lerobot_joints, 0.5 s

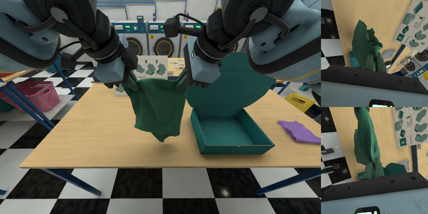R joints 124 30 -64 112 -94 94 -12, 479 -58 346, 41 30 -86, 90 1 43, 7. L joints 135 34 -77 112 -88 88 -12, 481 80 343, 42 -22 -88, 90 0 43, 7. Torso joints 419. Base. Head 0 42. Camera 191 1 513, 74 0 -67, 0 -100 0
{"right_j1.pos": 123.5, "right_j2.pos": 30.0, "right_j3.pos": -63.6, "right_j4.pos": 112.2, "right_j5.pos": -94.1, "right_j6.pos": 94.5, "right_j7.pos": -12.3, "right_grip.pos": 6, "left_j1.pos": 134.7, "left_j2.pos": 33.9, "left_j3.pos": -77.0, "left_j4.pos": 112.3, "left_j5.pos": -88.4, "left_j6.pos": 88.4, "left_j7.pos": -12.2, "left_grip.pos": 6, "t1.pos": 418.8, "forward.pos": 0.0, "left.pos": 0.0, "turn_left.pos": 0.0, "pan.pos": -0.1, "tilt.pos": 42.0}

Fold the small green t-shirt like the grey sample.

{"right_j1.pos": 123.5, "right_j2.pos": 30.0, "right_j3.pos": -63.6, "right_j4.pos": 112.3, "right_j5.pos": -94.0, "right_j6.pos": 94.5, "right_j7.pos": -12.3, "right_grip.pos": 6, "left_j1.pos": 134.7, "left_j2.pos": 33.8, "left_j3.pos": -77.0, "left_j4.pos": 112.3, "left_j5.pos": -88.3, "left_j6.pos": 88.5, "left_j7.pos": -12.1, "left_grip.pos": 4, "t1.pos": 418.8, "forward.pos": -7.2, "left.pos": 69.1, "turn_left.pos": 0.1, "pan.pos": -0.1, "tilt.pos": 42.0}
